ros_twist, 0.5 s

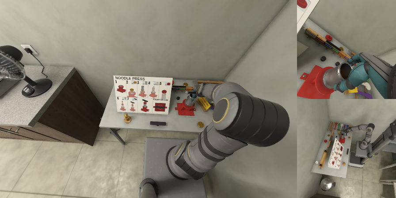R 452 -128 182, 0 0 -100, 95 -32 0, 60, tips 13 3 105, 18 75 106, 3 76 106. Base. Head 3 54. Camera 12 162 737, 59 3 -81, 5 -100 0

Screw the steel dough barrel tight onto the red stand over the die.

twist: {linear: {x: 0.001, y: 0.000, z: 0.001}, angular: {x: 0.01, y: -0.01, z: 1.05}}
gripper: {position: 0.060}
thumb: {thumb_x: 0.000, thumb_y: 0.000, thumb_z: 0.000}
index: {index_x: 0.000, index_y: 0.000, index_z: 0.000}
middle: {middle_x: 0.000, middle_y: 0.000, middle_z: 0.000}
cmd_vel: {linear: {x: 0.000, y: 0.000}, angular: {z: 0.000}}
head: {pan: 0.00, tilt: 0.00}
